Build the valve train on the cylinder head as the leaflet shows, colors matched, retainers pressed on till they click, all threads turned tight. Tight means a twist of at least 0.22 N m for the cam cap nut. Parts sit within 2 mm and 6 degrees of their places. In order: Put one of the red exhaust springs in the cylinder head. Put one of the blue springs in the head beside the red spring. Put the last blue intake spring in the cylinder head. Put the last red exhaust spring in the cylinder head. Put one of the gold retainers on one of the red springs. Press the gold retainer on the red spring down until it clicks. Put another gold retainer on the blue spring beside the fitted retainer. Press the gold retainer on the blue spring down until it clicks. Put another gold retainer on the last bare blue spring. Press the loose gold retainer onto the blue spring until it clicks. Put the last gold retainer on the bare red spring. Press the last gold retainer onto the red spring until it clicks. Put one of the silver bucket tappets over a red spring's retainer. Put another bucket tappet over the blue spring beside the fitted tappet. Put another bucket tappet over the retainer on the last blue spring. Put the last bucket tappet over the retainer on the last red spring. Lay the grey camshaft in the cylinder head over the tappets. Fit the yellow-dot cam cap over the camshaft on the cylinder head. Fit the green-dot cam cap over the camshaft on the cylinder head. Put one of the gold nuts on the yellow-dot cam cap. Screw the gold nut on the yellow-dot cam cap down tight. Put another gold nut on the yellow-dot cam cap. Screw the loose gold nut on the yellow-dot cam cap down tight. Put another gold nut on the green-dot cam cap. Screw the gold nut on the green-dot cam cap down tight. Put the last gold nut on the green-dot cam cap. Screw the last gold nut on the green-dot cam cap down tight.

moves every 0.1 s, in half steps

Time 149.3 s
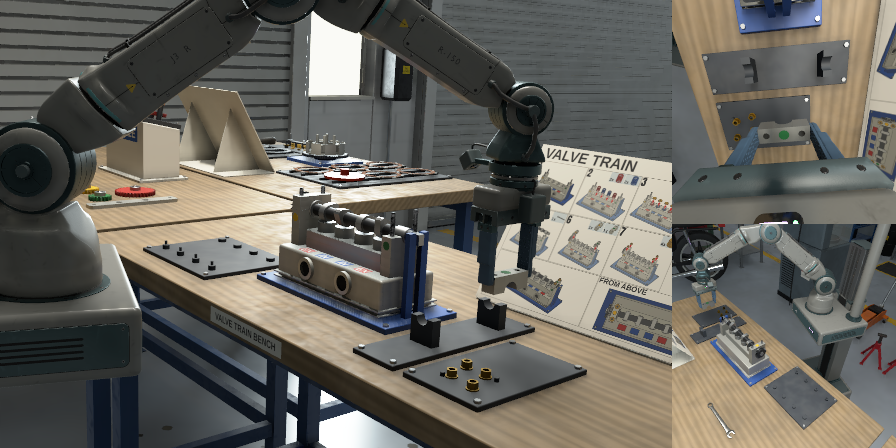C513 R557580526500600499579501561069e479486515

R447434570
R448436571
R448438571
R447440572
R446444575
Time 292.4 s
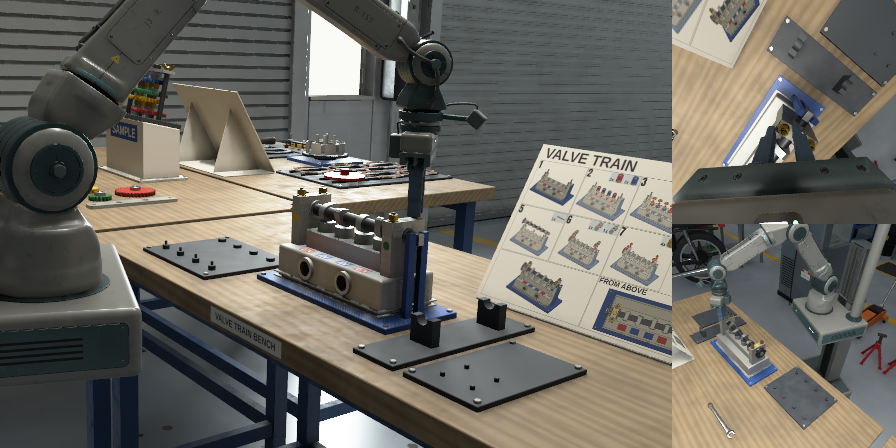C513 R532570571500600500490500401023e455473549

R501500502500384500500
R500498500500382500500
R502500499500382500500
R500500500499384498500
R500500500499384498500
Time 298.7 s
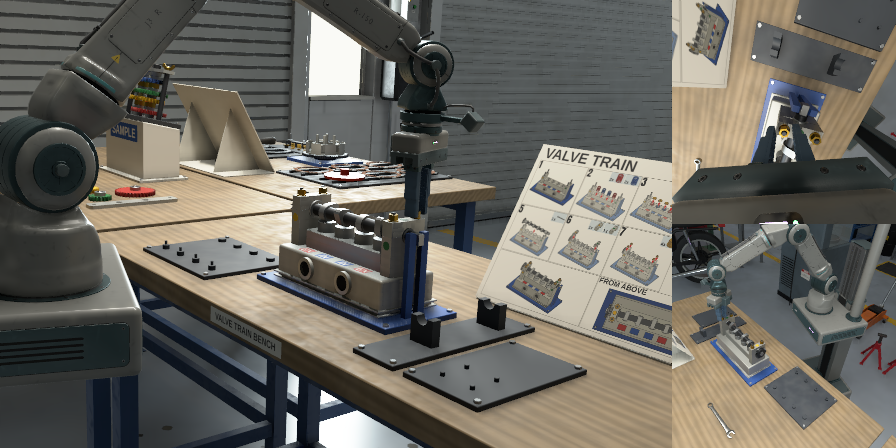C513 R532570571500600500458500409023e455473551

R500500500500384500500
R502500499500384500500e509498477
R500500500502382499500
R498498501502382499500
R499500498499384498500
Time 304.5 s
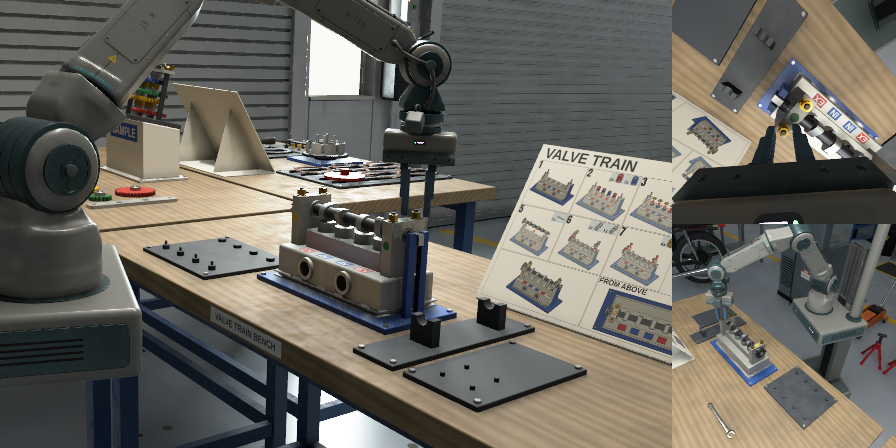C513 R532570571500600500401500514023e451476560

R500482500
R499462498500498500500
R491450494500492500500
R480444487500482500500
R462440477500464500500
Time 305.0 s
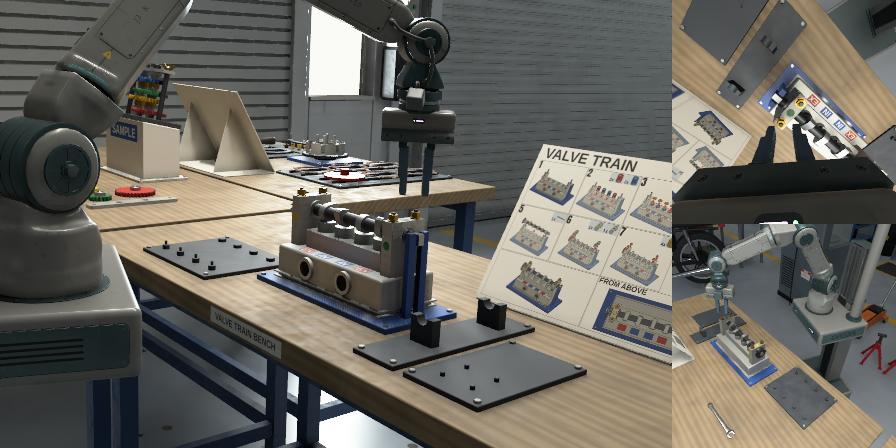C513 R530560570500600500400500507023e447472557

R444440469500446500540
R432442461498432501540
R422448457498424501540
R417460456500420500517
R419472455500422500500
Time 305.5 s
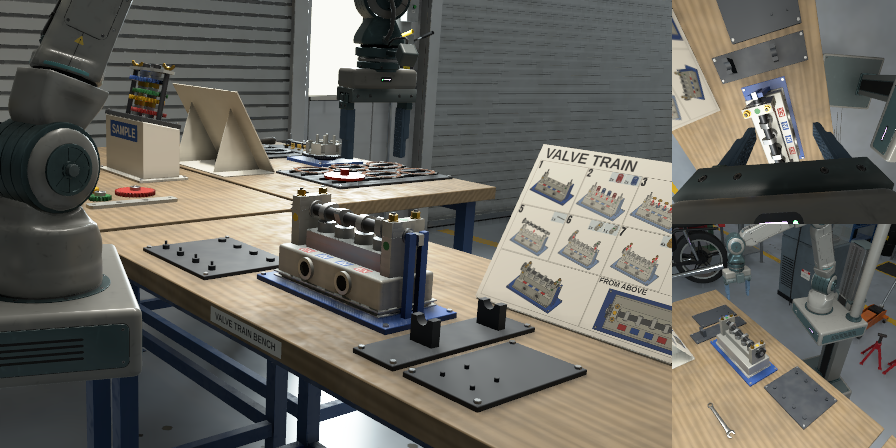C513 R512545560500600500416500446081e430457539

R431494459498432501500
R444512469498446501500
R465522482498466501500
R482522490498482501500
R493516497
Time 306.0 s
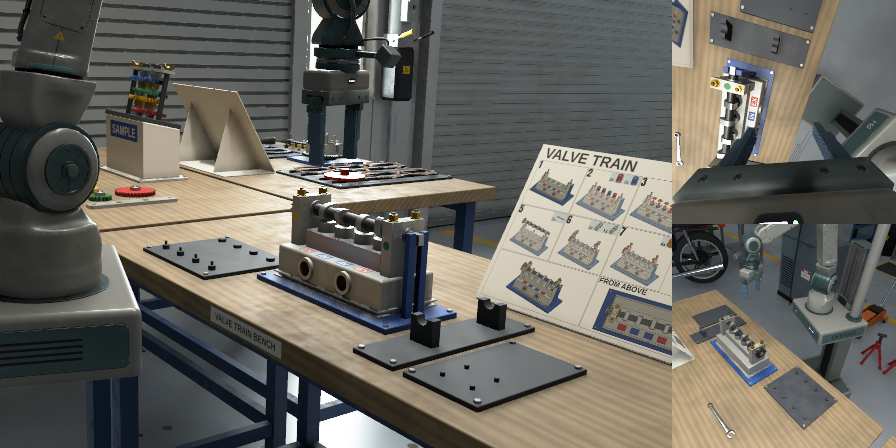C513 R499547553500600499445499416081e422453528

R499506498500498500500
hold
hold
hold
hold
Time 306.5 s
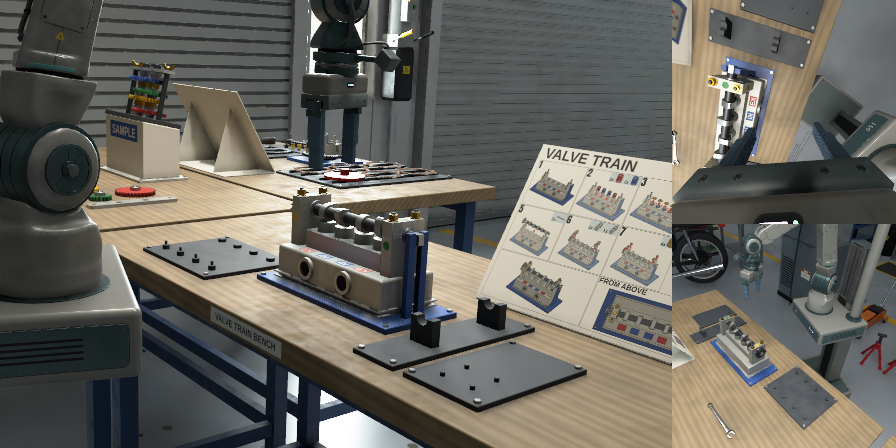C513 R499548552500600499447499415081e422453528

hold
hold
hold
hold
hold
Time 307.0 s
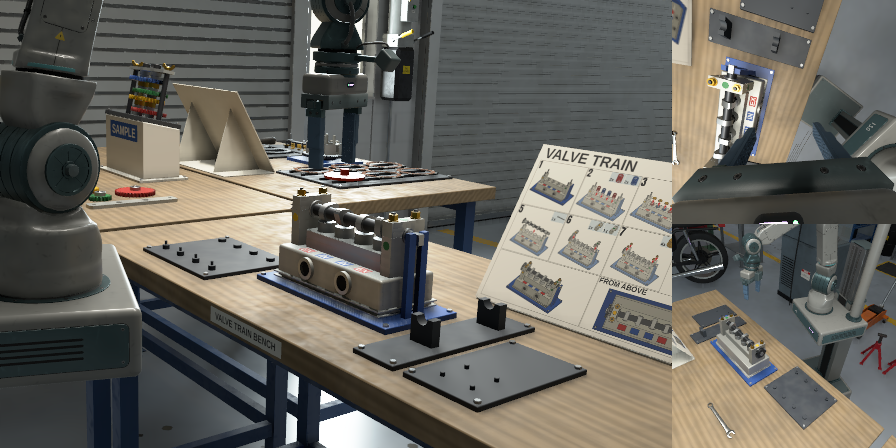C513 R499548552500600499447499415081e422453528

done
